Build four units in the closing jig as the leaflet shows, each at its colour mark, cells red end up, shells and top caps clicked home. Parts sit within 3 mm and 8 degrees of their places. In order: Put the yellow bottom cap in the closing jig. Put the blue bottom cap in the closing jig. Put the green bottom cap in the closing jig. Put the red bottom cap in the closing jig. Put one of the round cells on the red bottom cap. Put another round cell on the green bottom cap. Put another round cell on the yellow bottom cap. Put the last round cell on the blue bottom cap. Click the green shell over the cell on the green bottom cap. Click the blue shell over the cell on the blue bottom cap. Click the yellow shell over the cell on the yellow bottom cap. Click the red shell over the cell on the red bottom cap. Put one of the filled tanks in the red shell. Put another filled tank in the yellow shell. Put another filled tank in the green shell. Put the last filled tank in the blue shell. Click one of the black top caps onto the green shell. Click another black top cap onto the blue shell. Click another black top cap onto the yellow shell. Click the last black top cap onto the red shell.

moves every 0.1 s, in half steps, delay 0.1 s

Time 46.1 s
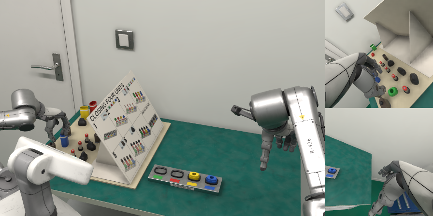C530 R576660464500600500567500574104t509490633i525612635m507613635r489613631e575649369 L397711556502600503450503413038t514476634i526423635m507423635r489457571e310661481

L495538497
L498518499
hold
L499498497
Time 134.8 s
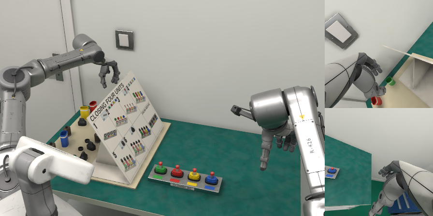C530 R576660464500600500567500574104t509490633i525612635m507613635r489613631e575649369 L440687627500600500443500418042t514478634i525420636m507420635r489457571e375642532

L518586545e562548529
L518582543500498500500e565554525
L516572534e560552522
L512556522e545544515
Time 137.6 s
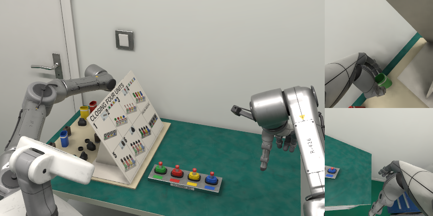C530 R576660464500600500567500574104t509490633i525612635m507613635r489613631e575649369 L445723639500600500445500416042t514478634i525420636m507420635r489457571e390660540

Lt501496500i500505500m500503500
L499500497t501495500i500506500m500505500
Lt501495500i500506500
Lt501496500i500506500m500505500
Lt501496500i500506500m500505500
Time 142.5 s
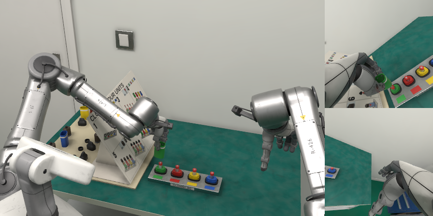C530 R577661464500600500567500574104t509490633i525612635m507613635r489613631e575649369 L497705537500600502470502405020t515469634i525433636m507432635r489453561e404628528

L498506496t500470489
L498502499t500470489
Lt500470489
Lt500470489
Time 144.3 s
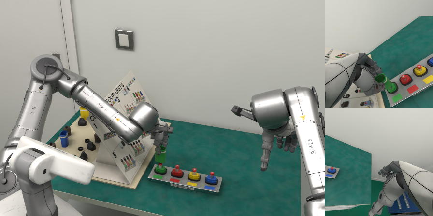C530 R577661464500600500567500574104t509490633i525612635m507613635r489613631e575649369 L497709536504600500472501404021t515469634i525433636m507432635r489453561e404630529

L497508498t499471489
L498514499498500499500t499471489m499511495
L498522499t499471489
L498526499t499471489
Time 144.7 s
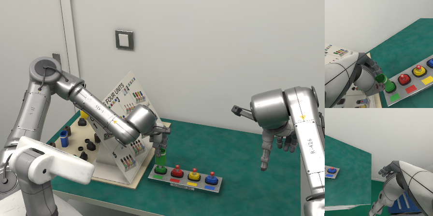C530 R577660464500600500567500574104t509490633i525612635m507613635r489613631e575649369 L497712536508600498474500403021t515469634i525433636m506432635r489453561e402633531

L498526499t499471489
L498522499t499471489
L498518499t499471489e511506502
L498516499t499471489
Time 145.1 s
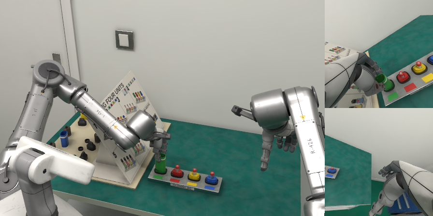C530 R576660464500600500567500574104t509490633i525612635m507613635r489613631e575649369 L497717536508600498474500403021t515469634i525433636m506432635r489453561e404636532

L497516498t499471489
L497520498t498471490m500511496
L497524501t498471490i497519492
L497524501t503469489i498517494m500513495
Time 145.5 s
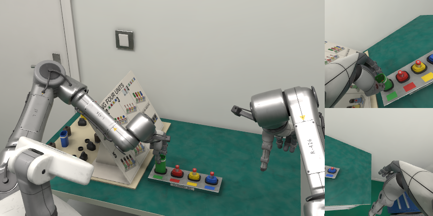C530 R576660463500600500567500574104t509490633i525612635m507613635r489613631e575649369 L497719536508600499474501403020t515469634i525433636m506433634r489453561e404637533

L496524499t503469488
Lt503469489
L496522499t503470489
L497512498t503470489
L497502498t503470489
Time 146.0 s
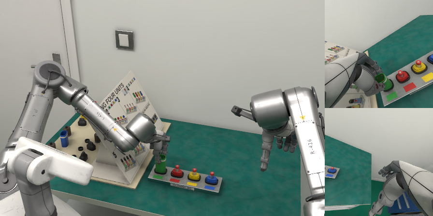C530 R576660464500600500567500574104t509490633i525612635m507613635r489613631e575649369 L497719536509600499474501403020t515469634i526433635m507432634r489453561e405637533

L497496498t503470489
L497492498t503470489m499513494
Lt503470489
L497494498t503469489
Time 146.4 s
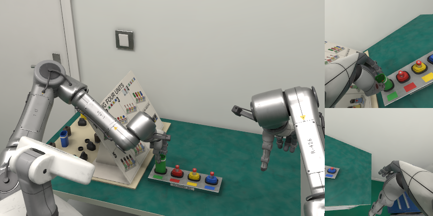C530 R577661464500600500567500574104t509490633i525612635m507613635r489613631e575649369 L497718536508600498474500403020t515469634i526433636m507432635r489453561e404636532

Lt503469489
L498496499t503469489
Lt503469488
Lt503469488
Lt502476492i497513496m499510496
L498502499t501492498i499504499m500504499
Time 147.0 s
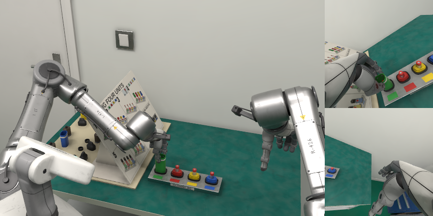C530 R576660464500600500567500574104t509490633i525612635m507613635r489613631e575649369 L497717536508600498474500403020t515469634i526433636m507432635r489453561e404636532

L498506499t500501500i501500500m501500500
Li501500500m500499500
Li500499500
Lt500500499i499499500m500499500
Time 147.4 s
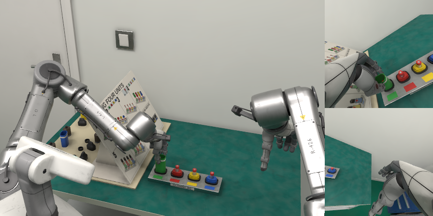C530 R576660464500600500567500574104t509490633i525612635m507613635r489613631e575649369 L497718536508600498474500403024t515471634i527431636m507431635r489453561e404637533

L497496498t500502500i499497500m500497500
L493476500500504500500t499506500i499491499m500493500r500501503
L486452503502508501500t499508500i500489499m500490500r500501506
L470432506502512501500t499505500i500492500m500493500r500501506e448470485
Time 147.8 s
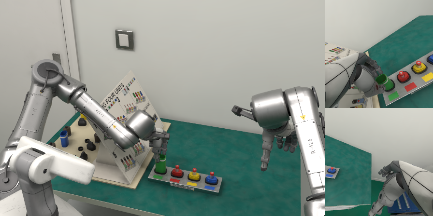C530 R577661464500600500567500574104t509490633i525612635m507613635r489613631e575649369 L496715536508600498472500404033t514475634i526425636m507425635r489454562e403636532

L453422510500516500500i500497500r500501506e424470481
L441416514500518500500r500502505e410476480
L437414516499520502500
L437416516501522503500r500501502
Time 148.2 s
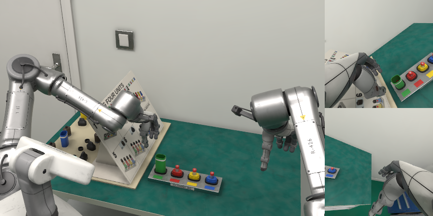C530 R576660464500600500567500574104t509490633i525612635m507613635r489613631e575649369 L486698539507600498460501408042t514479634i526420635m507420635r489456570e387630528

L439418517501522503500
L435420520501522503500
L432422520501524503500
L431424522501526503500
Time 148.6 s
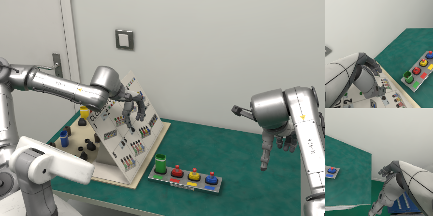C530 R576660464500600500567500574104t509490633i525612635m507613635r489613631e575649369 L472680543505600497445501416042t514479634i526420635m507420635r489457571e366629523

L429426525501526503500
L425430530501528503500
L423436534502530501500
L420448539502530501500
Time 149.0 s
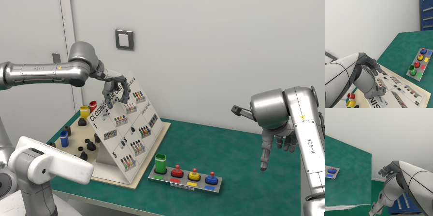C530 R576660464500600500567500574104t509490633i525612635m507613635r489613631e575649369 L456665549504600497429501430042t514479634i526420635m507420635r489457571e351634517

L415460543501528503500
L413476546501530503500
L413496549501532503500
L415520550503530502500
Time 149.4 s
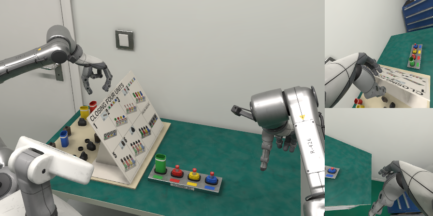C530 R576660464500600500567500574104t509490633i525612635m507613635r489613631e575649369 L437658559503600497414501448042t514479634i526420635m507420635r489457571e341639513

L418540545503530502500
L424556539502530501500
L432566535502530501500
L438574529502530501500
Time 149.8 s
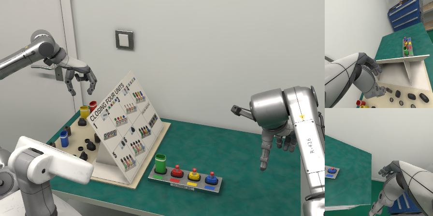C530 R576660464500600500567500574104t509490633i525612635m507613635r489613631e575649369 L420668570502600498405501469042t514479634i526420635m507420635r489457571e334646510

L442578527503528502500
L446582524503528502500
L448584521502526501500
L449586519502524501500
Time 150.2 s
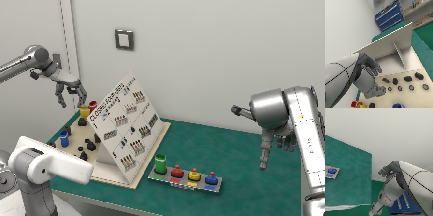C530 R576660464500600500567500574104t509490633i525612635m507613635r489613631e575649369 L408686576501600499400501491042t514479634i526420635m507420635r489457571e331649508

L452586519502522501500
L456582517502516501500
L462574514502510501500
L473558509
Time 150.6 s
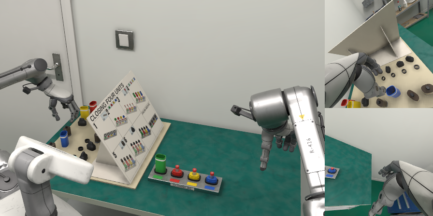C530 R576660464500600500567500574104t509490633i525612635m507613635r489613631e575649369 L397705581500600500400500505042t514479634i526420635m507420635r489457571e331651509

L483540504
L492520502
L497506498
L499500497
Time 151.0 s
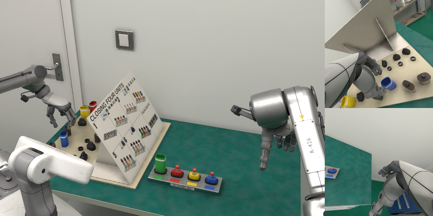C530 R576660464500600500567500574104t509490633i525612635m507613635r489613631e575649369 L394713582500600500400500507042t514479634i526420635m507420635r489457571e331651510

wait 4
L501496496
L503496495
hold
hold
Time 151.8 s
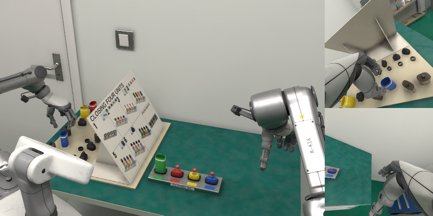C530 R576660464500600500567500574104t509490633i525612635m507613635r489613631e575649369 L394714582500600500400500506042t514479634i526420635m507420635r489457571e331651510

hold
L501520496
L501542496500498500500
L501544496500496500500
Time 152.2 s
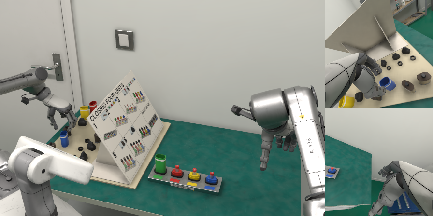C530 R576660464500600500567500574104t509490633i525612635m507613635r489613631e575649369 L394717582500600500400500506042t514479634i526420635m507420635r489457571e331652510

L501532496
L501514496
L499502497
L499498497
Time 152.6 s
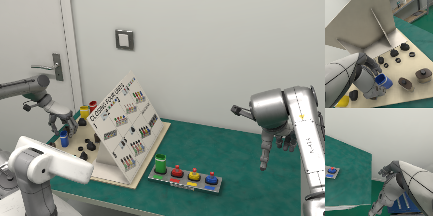C530 R576660464500600500567500574104t509490633i525612635m507613635r489613631e575649369 L395723582500600500400500505042t514479634i526420635m507420635r489457571e332652511

hold
Lt500499500i500501500m500502500
L499498497500498500500t501496500i500505500m500505500
L499500497m500505500
Lt501496500i500505500m500505500
Lt501497500i500505500m500505500
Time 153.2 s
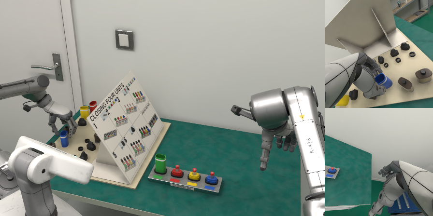C530 R576660464500600500567500574104t509490633i525612635m507613635r489613631e575649369 L394723582500600500400500504035t514476634i526424635m507424635r489457571e332652511

Lt501497500i500505500m500505500
Lt501497500i500505500m500505500
Lt501497500i500505500m500505500
Lt501496500i500505500m500505500
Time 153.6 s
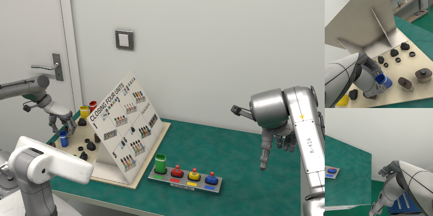C530 R576660464500600500567500574104t509490633i525612635m507613635r489613631e575649369 L394724582500600500400500504026t515472634i526430635m507430635r489457571e332652511

Lt500501500i500503500m500500499
Lt501489497i499505498m500505497r500500499
L501494498t502477493i498509496m499510495r500500497
L502472497t503468489i497513495m499514494
